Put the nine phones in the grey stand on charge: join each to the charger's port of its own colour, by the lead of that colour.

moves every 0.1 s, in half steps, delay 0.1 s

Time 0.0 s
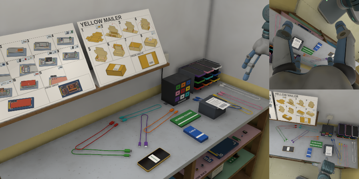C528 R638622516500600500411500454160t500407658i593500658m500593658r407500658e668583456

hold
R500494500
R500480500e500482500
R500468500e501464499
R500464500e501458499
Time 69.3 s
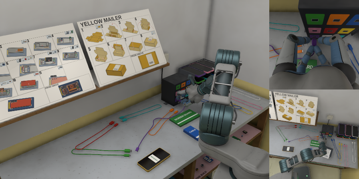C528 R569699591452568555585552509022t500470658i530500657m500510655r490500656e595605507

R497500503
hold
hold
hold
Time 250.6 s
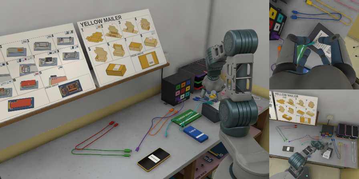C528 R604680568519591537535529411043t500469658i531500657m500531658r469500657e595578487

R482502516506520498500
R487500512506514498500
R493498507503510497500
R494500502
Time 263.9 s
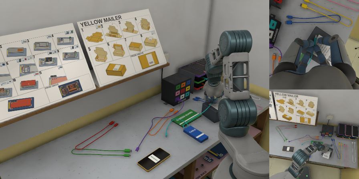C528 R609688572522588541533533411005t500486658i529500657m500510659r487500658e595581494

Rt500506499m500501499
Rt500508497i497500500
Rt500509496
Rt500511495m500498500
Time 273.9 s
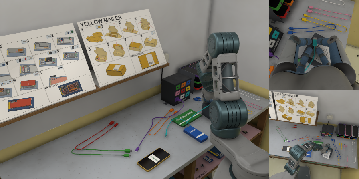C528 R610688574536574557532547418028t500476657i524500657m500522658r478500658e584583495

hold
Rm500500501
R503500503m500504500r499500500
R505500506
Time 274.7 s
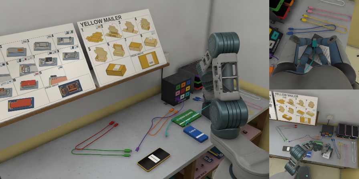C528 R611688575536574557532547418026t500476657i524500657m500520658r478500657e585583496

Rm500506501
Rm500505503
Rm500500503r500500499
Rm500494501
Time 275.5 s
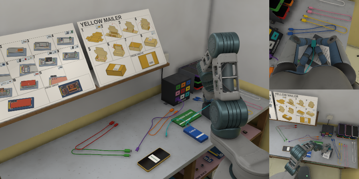C528 R611688576536574557532547418021t500476657i524500657m500516659r478500657e585583497

Rm500505499
R499502501t500504500i495500500m500501498r505500500
R498504504
R498504507t500504500i495500500
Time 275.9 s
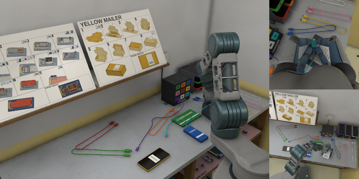C528 R611689576536574557532547418022t500477657i522500658m500518658r480500658e585583497

R498502504t500504500i496500500m500499500
Rt500504498i493500497m500492497r507500497
hold
R500502500t500504498i493500497m500493497r507500497
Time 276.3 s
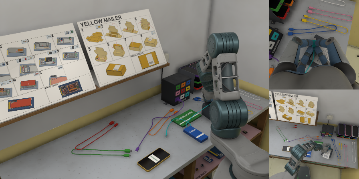C528 R611689577536574557532547418013t500483656i516500656m500514656r485500656e585584497

R501504501m500494497r506500497
R501508501i496500498m500493497r507500497
R503508503t500502499i496500498m500492496r508500496
R501508501t500502499i496500498m500491496r509500496
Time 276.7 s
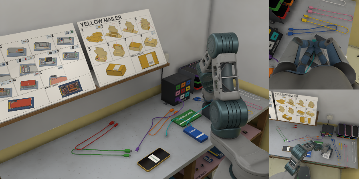C528 R611690577536574557532547418008t500486655i511500654m500513656r487500656e585584498

Rt500503498i495500497m500490495r510500495
Rt500501499i497500498m500492496r508500496
Rt500499501i501500500m500495498r504500498
Ri501500500
Rt500499501
Ri499500500
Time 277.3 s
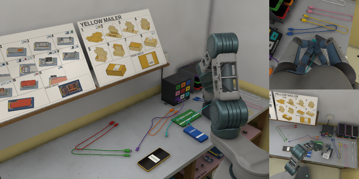C528 R611690577536574557532547418008t500486655i512500654m500512655r487500655e585584499

hold
hold
hold
R498500504
R498496504
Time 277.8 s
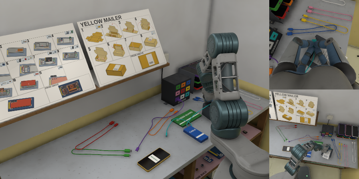C528 R611690577536574556531547418008t500485655i511500654m500512656r487500655e585584499

R500496503t500497502i506500503m500505502r496500502
Rm500506502r495500502
Rt500498502m500506502r495500502
Rr496500502
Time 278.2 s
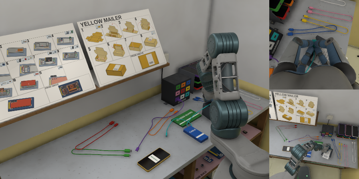C528 R611689577536574557532547418013t500483657i515500656m500515657r485500657e585584498

Rm500504501
hold
Rr496500501
hold
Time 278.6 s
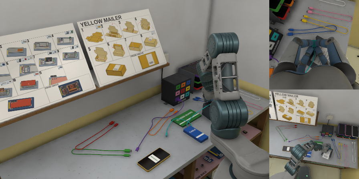C528 R611689577536574557532547418015t500483658i517500657m500517657r484500657e585584498

R500504500m500504502
R499508501r496500502
R499508501
R499508501
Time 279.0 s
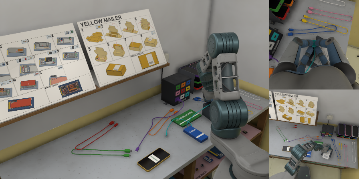C528 R611689577536574557532547418015t500483658i517500657m500517657r483500657e585584498

hold
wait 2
Rt500490500i510500500m500491499r509500499
Rt500487500m500486496r514500495
Ri510500500m500488496
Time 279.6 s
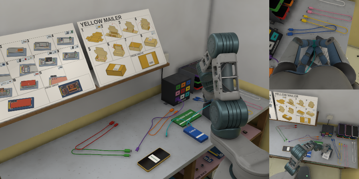C528 R611689577536574557532547418016t500481658i519500657m500516657r484500657e585584498

Rt500494500i507500500m500493497r508500496
Rr507500497
Rm500494498
Rm500495498
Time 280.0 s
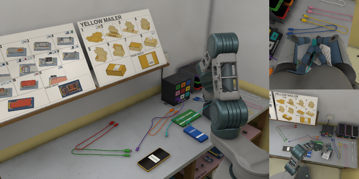C528 R611690577536574556532547418024t500470658i530500657m500513657r488500657e585584498

Rr506500497
hold
Rm500496498
hold
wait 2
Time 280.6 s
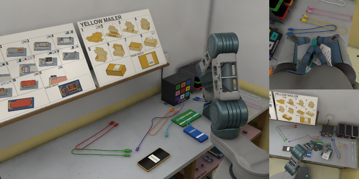C528 R611689577536574556531547418024t500470658i530500657m500513657r487500657e585584498

Rm500487493r513500493
Rm500483491r517500491
Rr516500491
hold
Rm500484492
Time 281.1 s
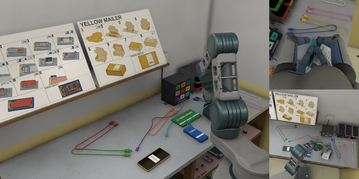C528 R611690577536574556532547418024t500470658i530500657m500512657r488500657e585584498

Rr515500492
hold
hold
hold
hold
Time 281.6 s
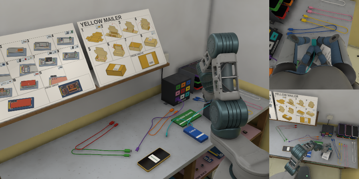C528 R611690577536574556531547418023t500470658i530500657m500512657r488500657e585584498

Rm500487492r513500492
Rm500482489r518500489
hold
hold
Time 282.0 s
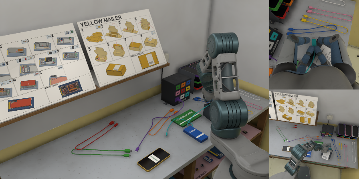C528 R611690577536574556532547418023t500470658i530500657m500512657r488500657e585584498

hold
Rr517500490
hold
hold
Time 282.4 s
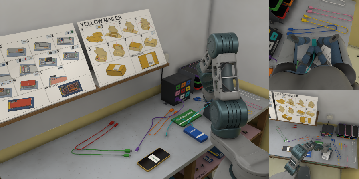C528 R611690577536574556532547418023t500470658i530500657m500512657r489500657e585584498

hold
R499498501
R499494501
R500490503
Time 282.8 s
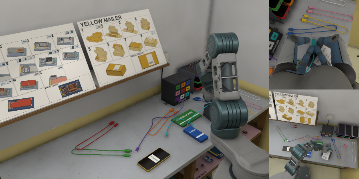C528 R611689577536574556532547418023t500470658i530500657m500512657r488500657e585584498

R500488500
R500490500
R500492500
hold
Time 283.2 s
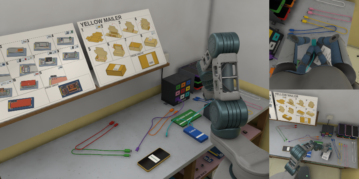C528 R611687577536574557532547418023t500470658i530500657m500512657r488500657e585583497

hold
hold
R501498507500492500500
R499498514500480500500
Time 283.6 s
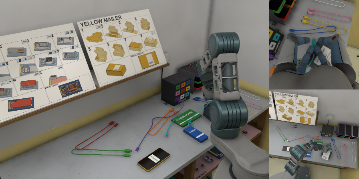C528 R611687577536574557532547418023t500470658i530500657m500512657r488500657e585583496

R499498520500472500500
R499496523500470500500
R497496524500468500500
R496498522500466500500
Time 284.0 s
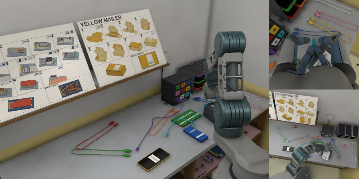C528 R611686582524574563548547426023t500470658i530500657m500512657r488500657e591582496

R494500521501466501500
R493502519500468503500
R492502518499468501500
R490504516500466500500
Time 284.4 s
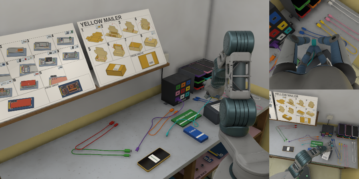C528 R609687586508574566564547439023t500470658i530500657m500512657r488500657e599582497

R488506516501466501500
R488506516501468501500
R486506515500468500500
R485506513500468500500
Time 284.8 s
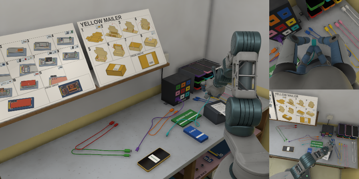C528 R606688590492574567577547457023t500470658i530500657m500512657r488500657e607583500

R485508513500466503500
R486508515500466503500
R481512517500468500500
R473516521500468500500
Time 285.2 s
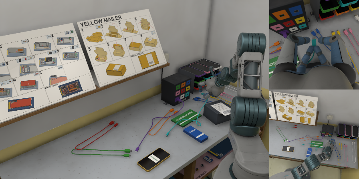C528 R602689593476574563585547476023t500470658i530500657m500512657r488500657e615586505

R463524525499468501500
R460530527500470503500
R463530527501478501500
R470526524500488500500
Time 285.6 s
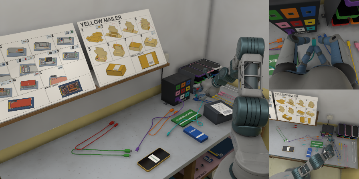C528 R594695598463574555588547496023t500470658i530500657m500512657r488500657e619593513

R479518516500494500500
R490510509
R497504505
hold
